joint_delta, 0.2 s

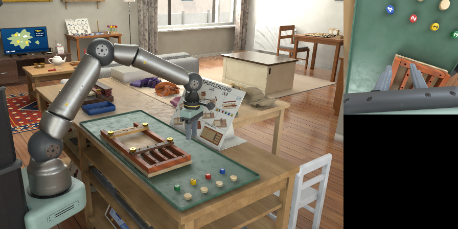R joints 6 34 -33 88 20 64 39, 527 -273 149, 0 0 -100, -99 -12 0, 37. Torso joints 407. Base. Camera -511 -1002 693, 73 59 -34, 63 -78 0

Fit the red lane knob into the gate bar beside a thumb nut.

R574508540478481502227500 B500500500
